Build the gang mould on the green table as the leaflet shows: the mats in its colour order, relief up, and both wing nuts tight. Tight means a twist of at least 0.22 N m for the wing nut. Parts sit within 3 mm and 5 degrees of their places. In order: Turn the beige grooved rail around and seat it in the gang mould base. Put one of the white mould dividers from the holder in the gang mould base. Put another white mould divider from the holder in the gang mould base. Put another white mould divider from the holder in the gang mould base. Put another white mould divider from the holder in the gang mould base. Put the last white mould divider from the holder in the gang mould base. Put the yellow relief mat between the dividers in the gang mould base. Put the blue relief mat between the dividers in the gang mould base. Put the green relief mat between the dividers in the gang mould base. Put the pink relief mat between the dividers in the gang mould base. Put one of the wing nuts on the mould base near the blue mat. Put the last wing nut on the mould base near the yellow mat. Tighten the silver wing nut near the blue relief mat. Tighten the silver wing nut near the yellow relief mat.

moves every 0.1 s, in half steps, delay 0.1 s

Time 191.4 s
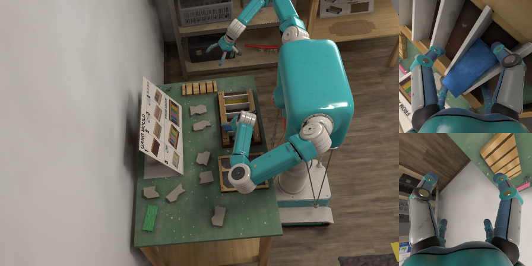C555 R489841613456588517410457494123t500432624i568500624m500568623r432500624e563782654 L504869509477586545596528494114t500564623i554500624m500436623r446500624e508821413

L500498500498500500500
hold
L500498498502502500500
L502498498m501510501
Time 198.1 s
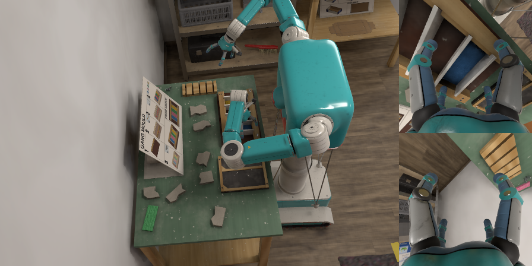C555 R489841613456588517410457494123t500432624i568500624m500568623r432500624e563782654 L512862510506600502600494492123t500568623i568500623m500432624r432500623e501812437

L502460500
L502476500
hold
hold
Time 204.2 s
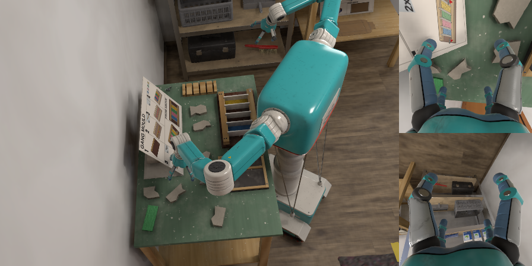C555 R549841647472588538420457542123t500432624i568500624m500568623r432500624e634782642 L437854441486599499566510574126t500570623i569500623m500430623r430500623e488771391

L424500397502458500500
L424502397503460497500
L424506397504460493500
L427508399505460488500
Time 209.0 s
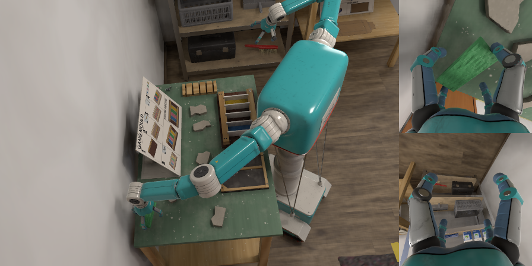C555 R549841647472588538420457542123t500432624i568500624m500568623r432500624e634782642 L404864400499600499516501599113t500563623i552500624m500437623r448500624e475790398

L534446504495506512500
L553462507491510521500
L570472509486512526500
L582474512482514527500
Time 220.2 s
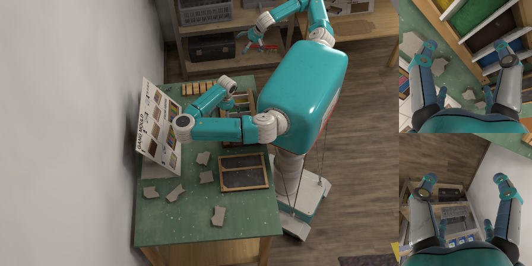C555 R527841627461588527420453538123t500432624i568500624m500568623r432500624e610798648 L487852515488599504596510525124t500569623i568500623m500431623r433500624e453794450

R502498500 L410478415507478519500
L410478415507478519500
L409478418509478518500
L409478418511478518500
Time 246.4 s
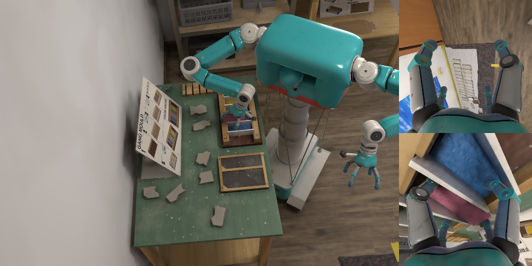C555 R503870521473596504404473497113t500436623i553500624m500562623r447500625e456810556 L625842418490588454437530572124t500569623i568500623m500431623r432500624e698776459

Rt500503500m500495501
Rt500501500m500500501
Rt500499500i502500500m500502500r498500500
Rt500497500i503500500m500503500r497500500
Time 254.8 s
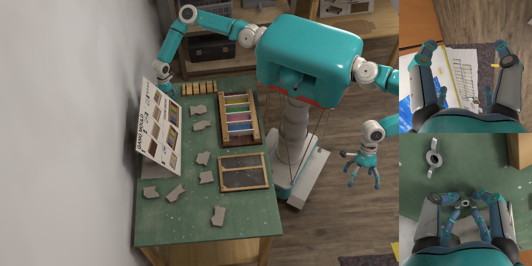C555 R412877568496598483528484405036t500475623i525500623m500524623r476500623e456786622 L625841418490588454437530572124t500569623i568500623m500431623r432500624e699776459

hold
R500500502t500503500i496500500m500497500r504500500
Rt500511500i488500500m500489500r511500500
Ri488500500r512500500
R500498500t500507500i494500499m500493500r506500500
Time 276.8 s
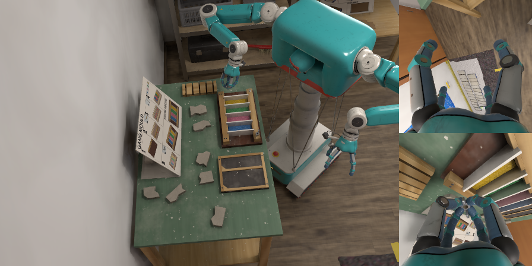C555 R498853563472591470518475405009t500489621i511500622m500512621r489500621e479803643 L608841436479588458457530585124t500569623i568500623m500431623r432500624e690776458

R527502503522440514500i462501461m499463465r535502470
R528502505521438511500i462501461m499463465r535502470
R528502505521438511500i462501461m499463465r535502470
R526500505520438510500i462501461m499463465r535502470
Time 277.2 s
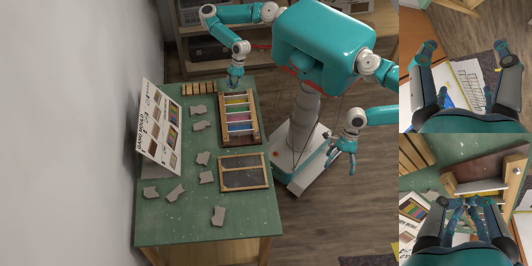C555 R504854564476593473561493421009t500489621i511500622m500512621r489500621e478801639 L608841436479588458457530585124t500569623i568500623m500431623r432500624e690776458

R526502505520438510500i462501461m499463465r535502470
R524500504518438510500i462501461m499463465r534502470
R526502505518438508500i462501461m499463465r534502470e501516483
R527502503519438506500i462502461m499463465r534502470e500520480
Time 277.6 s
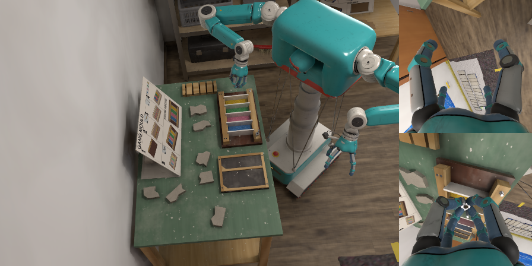C555 R510854565481596477590507457009t500489621i511500622m500512621r489500621e478801635 L608841436479588458457530585124t500569623i568500623m500431623r432500624e690776458

R526502505519438506500i462502461m499463465r535502470e499506478
R524502504520436504500i462502461m499463465r535502470e497494475
R527502503521436502500i462502461m499463465r535502470e497494471
R527502503519436501500i462502461m499463465r535502470e496494472
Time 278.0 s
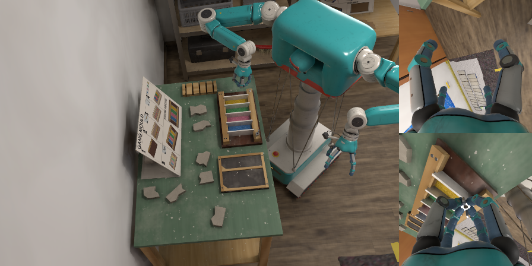C555 R516856565488598486599513510009t500489621i511500622m500512621r489500621e477802630 L608841436479588458457530585124t500569623i568500623m500431623r432500624e690776458

R524502504518436499500i462502461m499463465r535502470
R524502504517436496500i462502461m499463465r535502470
R524502504515438495500i462502461m499463465r535502470
R524504504513438495500i462502461m499463465r535502470
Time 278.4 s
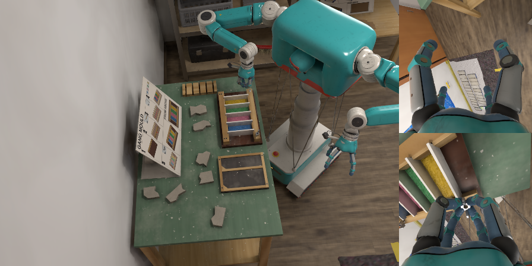C555 R521857566495600493586508550009t500489621i511500622m500512621r489500621e477800625 L608841436479588458457530585124t500569623i568500623m500431623r432500624e690776458

R523506503511444494500i462502461m499463465r535502470
R521508502509454495500i462502461m499463465r534502470
R514512502506468496500i462502461m499463465r534502470
R507518503503482497500i462502461m499463465r534502470
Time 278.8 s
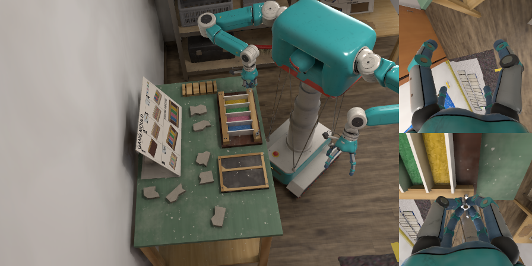C555 R525859566500600499564501577009t500489621i511500622m500512621r489500621e477802621 L608841436479588458457530585124t500569623i568500623m500431623r432500624e690776458

R504518502503492499500i462502461m499463465r535502470
R502510501i462502461m499463465r535502470
R502502501i462502461m499463465r535502470
R502500501i462502461m499463465r535502470
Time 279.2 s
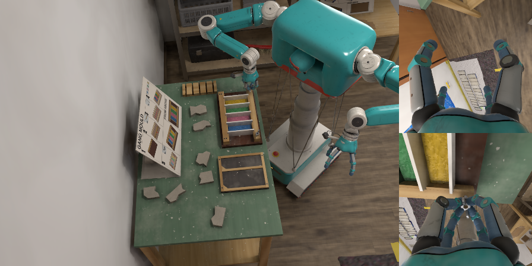C555 R525862567501600500561500579009t500489621i511500622m500512621r489500621e477804620 L608842436479588458457530585124t500569623i568500623m500431623r432500624e690776458

Ri462502461m499463465r535502470
Ri462502461m499463465r535502470
R500498500i462502461m499463465r535502470
Ri462502461m499463465r535502470
Ri462502461m499463465r535502470
R501500503i462502461m499463465r535502470
R501504503i462502461m499463465r534502470
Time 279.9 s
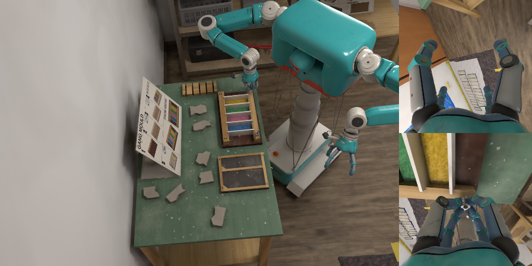C555 R525863567500600500561500579009t500489621i511500622m500512621r489500621e478804620 L608841436479588458457530585124t500569623i568500623m500431623r432500624e690776458

R501508503497500501500i462502461m499463465r534502470
R499508502i462502461m499463465r535502470
R499506502i462502461m499463465r535502470
R502504501i462502461m499463465r535502470
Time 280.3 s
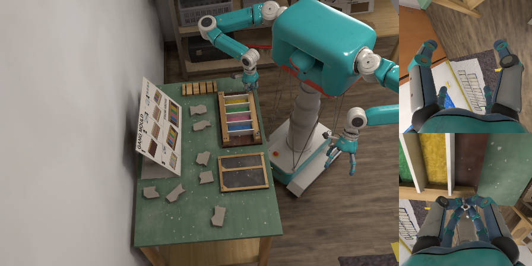C555 R525864567500600499561501579009t500489621i511500622m500512621r489500621e478805621 L608841436479588458457530585124t500569623i568500623m500431623r432500624e690776458

R502502501i462502461m499463465r535502470
R502502501i462502461m499463465r535502470
R502502501i462502461m499463465r535502470
R502502501i462502461m499463465r535502470
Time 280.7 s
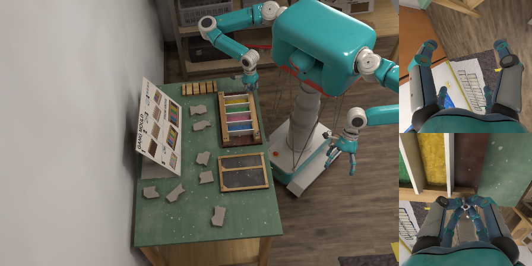C555 R525866567500600499561501579009t500489621i511500622m500512621r489500621e478806621 L608841436479588458457530585124t500569623i568500623m500431623r432500624e690776458

R502502501i462502461m498463465r535502470
R502502501i462502461m498463465r535502470
R500502500i462502461m498463465r535502470
R500502500i462502461m498463465r535502470
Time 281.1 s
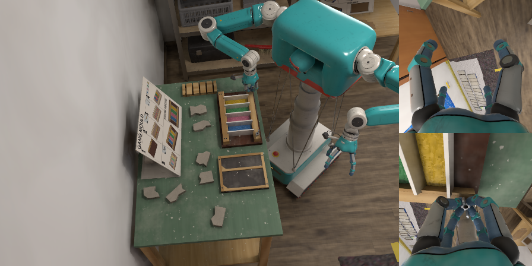C555 R525867567500600499561501579009t500489621i511500622m500512621r489500621e478807621 L608841436479588458457530585124t500569623i568500623m500431623r432500624e690776458

Rt499526479i462502461m498463465r535502470
Rt499526479i462502461m498463465r535502470
Ri462502461m498463465r535502470
Ri462502461m498463465r535502470
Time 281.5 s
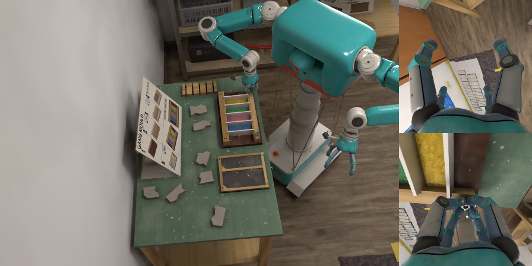C555 R525867567500600499561501579009t500489621i511500621m500512621r489500621e478807621 L608841436479588458457530585124t500569623i568500623m500431623r432500624e690776458

Rt499527478i462502461m498463464r535502469 Lt500499500m500502501
Rt499527478i462502461m498463464r535502469 L492500508503494503500t500491500i492500500m500510501r508500500
Rt499527478i462502461m498463464r535502469 L477502519507486509500t500488500i489500500m500513501r511500500
Rt499527478i462502461m498463464r535502469 L458504532510476517500t500490500i489500500m500511500r510500500
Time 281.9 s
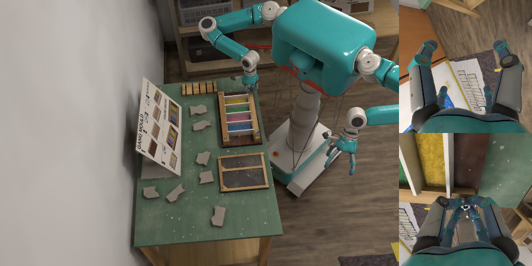C555 R525867567500600499561501579009t500489621i511500621m500512621r489500621e478807621 L607842437479589459454528584113t500563624i564500624m500437624r437500624e688777456

Rt499527478i462502461m498463464r535502469 L442506545513468525500t500494499i490500499m500510499r510500499
Rt499527478i462502461m498463464r535502469 L427508554520460530500t500495499i489500499m500510499r510500499
Rt499527478i462502461m498463464r535502469 L419510559525454532500t500496500i489500500m500511500r510500500
Rt499527478i462502461m498463464r535502469 L415508562527450533500t500494500i488500500m500512500r512500500
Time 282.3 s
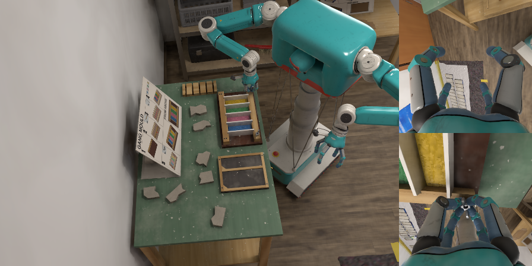C555 R525867567500600499561501579009t500489621i511500621m500512621r489500621e478807621 L591844449471589465427503568088t500553623i549500623m500452623r451500623e675786449

Rt499527478i462502461m498463464r535502469 L415508564528450531500t500492500i488500500m500512500r512500500
Rt499527478i462502461m498463464r535502469 L414506566529450529500t500491500i488500500m500512500r512500500e405546479
Rt499527478i462502461m498463464r535502469 L414506566531450528500t500492500i488500500m500512500r512500500e405548488
Rt499527478i462502461m498463464r535502469 L414504566533448525500t500490500i488500500m500512500r512500500e399550497
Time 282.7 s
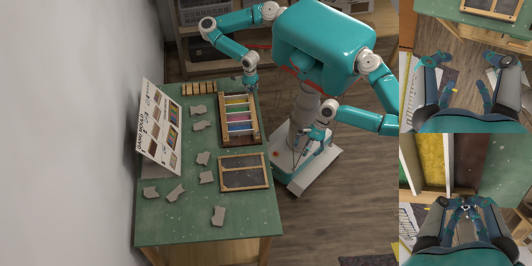C555 R525867567500600499561501579009t500489621i511500621m500512621r489500621e478807621 L574846462464588470411477539068t500545623i537500623m500464623r463500623e655797445

Rt499527478i462502460m498462464r535502468 L414504566535448519500t500488500i488500500m500512500r512500500
Rt499527478i462502460m498462464r535502468 L414508566535448510500t500488500i488500500m500512500r512500500
Rt499527478i462502461m498462464r535502468 L412508565536448502500t500488500i489500500m500505500r511500500
Rt499527478i462502461m498462464r535502468 L414512561534448491500t500488500i495500500m500506500r506500500
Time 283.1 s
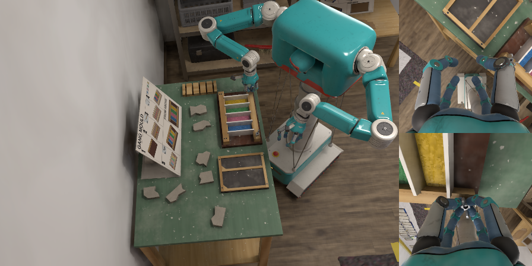C555 R525867567500600499561501579009t500489621i511500621m500512621r489500621e478807621 L555848476464591479408462495040t500531623i523500623m500477623r476500624e631806448

Rt499527478i462502461m498462464r535502468 L419514559534448482500t500490500m500502499
Rt499527478i462502461m498462464r535502468 L424514557530450476500t500491496i484500493m500517493r516500493
Rt499527478i462502461m498462464r536502468 L428512552524454473500t500497500i498500500m500503500r502500500
Rt499527478i462502461m498462464r535502468 L440512544519460475500t500492496i488500494m500511495r512500494
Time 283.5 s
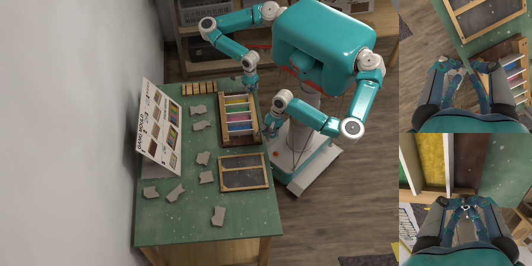C555 R525867567500600499561501579009t500489621i511500621m500512621r489500621e478807621 L538852488484598492414482453018t500518621i513500621m500486621r487500621e606810459

Rt499527478i462502461m498462464r536502468 L454512533513468479500t500483491i479500486m500520487r521500486
Rt499527478i462502461m498462464r536502468 L469514522509478484500t500499500i499500500m500501500r501500500
Rt499527478i462502461m498462464r535502468 L482518512504488491500t500507505i511500506m500490506r488500506
Rt499527478i462502461m498462464r536502468 L493518506i512500506m500490505
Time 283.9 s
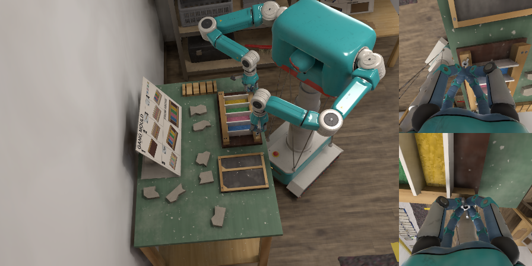C555 R525867567500600499561501579009t500489621i511500621m500512621r489500621e478807621 L529855495499600499425499434007t500512619i507500618m500491619r493500619e596810468

Rt499527478i462502461m498462464r536502468 L499510502
Rt499527478i462502461m498462464r536502468
Rt499527478i462502461m498462464r536502468 L502500501
Rt499527478i462502461m498462464r536502468 L500500500
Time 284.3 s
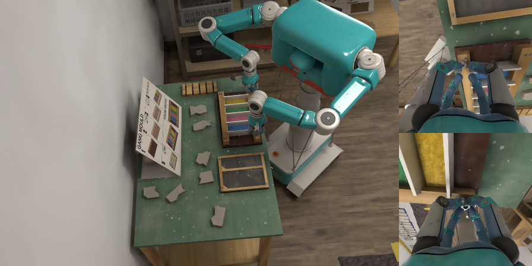C555 R525867567500600499561501579009t500489621i511500621m500512621r489500621e478807621 L528858495500600499425499434022t500518623i517500623m500483623r483500623e595811469

Rt499527478i462502461m498462464r536502468
Rt499527478i462502461m498462464r536502468
Rt499527478i462502461m498462464r536503468
Rt499527478i462502461m498462464r536503468
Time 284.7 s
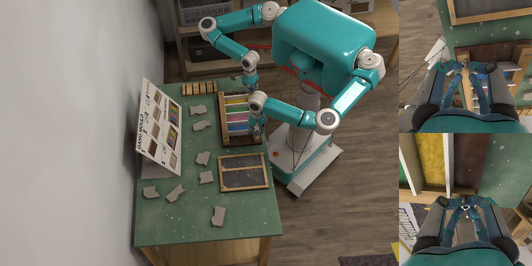C555 R525867567500600499561501579009t500489621i511500621m500512621r489500621e478807621 L528858495500600499425499434022t500518623i517500623m500482623r482500623e595811469

R500500500500510500500t499526478i462502461m498462464r536503468
R500500500500526500500t499525480i463501464m498463466r534502470
R502496501500554500500t500513492i479502486m499479487r519502488
R502492501501580498500t500499500i499500500m500499500r501500500
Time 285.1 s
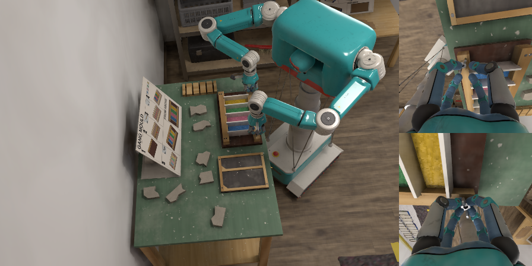C555 R525867567500600499571501570009t500489621i511500621m500512621r489500621e478808621 L528858495500600499425499434022t500518623i517500623m500482623r482500623e595811469

R502490501501594498500t500499500i501500500m500501500r499500500 L502498501
R500490500500596500500t500499500i501500500m500502500r498500500
R500492500500594500500i500500499
R500496500500594500500t500500499r500500499
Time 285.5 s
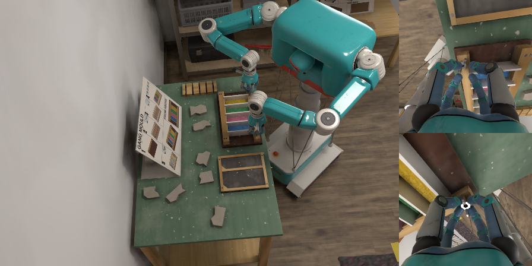C555 R525866567500600499600500510016t500486622i514500623m500515623r486500622e479811622 L528858495500600499425499434022t500518623i517500623m500482623r482500623e595811469

R500496500500570500500m500499498
R502496501500532500500i499500499m500498498
hold
hold
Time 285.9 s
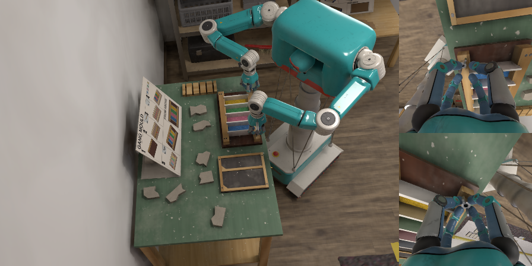C555 R525866567501600499595499470017t500486621i514500622m500516622r486500621e479812623 L528858495500600499425499434022t500518623i517500623m500482623r482500623e595811469

R500496500499508502500m500497499 L501498503500502500500
R503496499499546502500i498500499 L508508508502518501500
R503494499500584500500 L515516511502538501500
R502494501500602500500 L512512507500548500500
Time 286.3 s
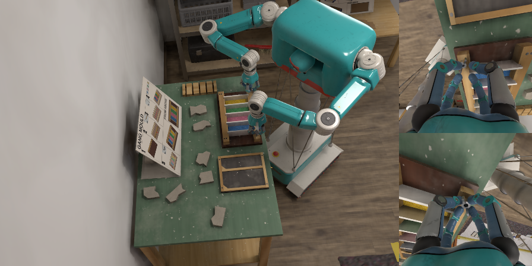C555 R526865567500600499581500441016t500485621i514500622m500515622r486500621e479814622 L530860496499600500417499445022t500518623i517500623m500482623r482500623e597812468

R499496502500606500500t500502499 L504502502500546500500
R499496502500604500500i498500499 L501506503500530500500
R499496502500604500500m500497498 L502516501500514500500
R502498501500604500500 L502522501500508500500
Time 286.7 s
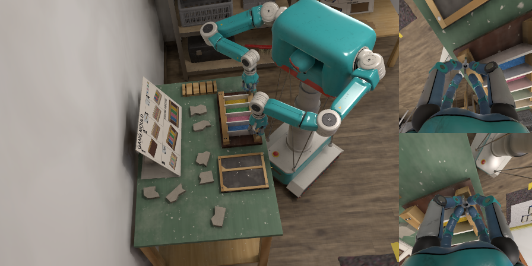C555 R525865567500600499516499401016t500486621i514500622m500515622r486500621e481818623 L530863497500600500406500466022t500518623i517500623m500482623r482500623e597813468

R501498503500604500500i498500499 L500520500500516500500
R501496503500604500500t500502499 L499512502500554500500
R501496503500604500500m500497499e502512505 L502502501500592500500
R501496503500604500500e497494501 L500496500500610500500
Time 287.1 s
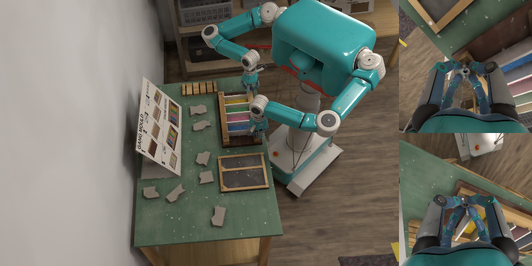C555 R525865567500600500451500413016t500486621i514500621m500515621r486500621e482822624 L530866497500600500400500494022t500518623i518500623m500482623r482500623e597813468

R503496503500604500500m500496499 L500496500499614502500
R503498503500606500500e501506503 L500498500499614502500
R503498503500606500500e497496501 L499498502500614500500r501500499
R503496503500604500500i498500500 L499496502500614500500
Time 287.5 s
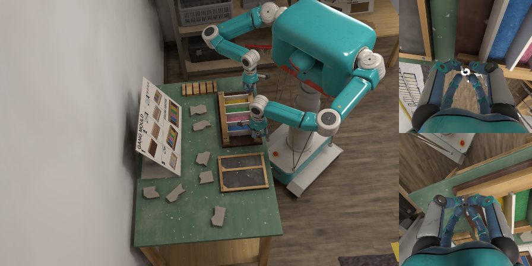C555 R526865567500600500404500473015t500486621i513500621m500515622r486500621e482822624 L530866496499600500429500570022t500518623i518500623m500482623r481500624e596810467

R504494502500594500500m500496498 L499496502500616500500
R504484502 L501496503499616502500
R501472503500496500500t500502500 L501496503499614502500r502500499
R501470503500442500500i499500500 L501496503500614500500
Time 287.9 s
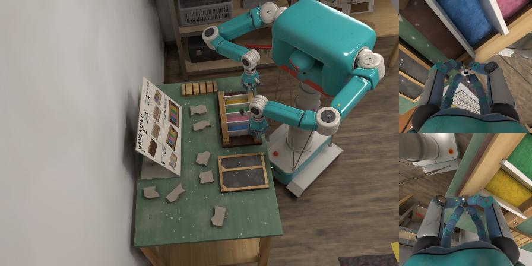C555 R526863567500600500402500519013t500487621i512500621m500514621r486500621e482822623 L530866496499600500516500599022t500518623i518500623m500482623r481500623e596807467

R501478503500404500500i501500500 L499496502500614500500
R499488502500386500500t500497501i504500501m500503501r498500501 L498498504500616500500r503500499
R500494500500384500500t500495501i505500501m500505502r497500501 L501498503500616500500
R500496500500384500500t500495502m500506503r497500502 L501496503500614500500
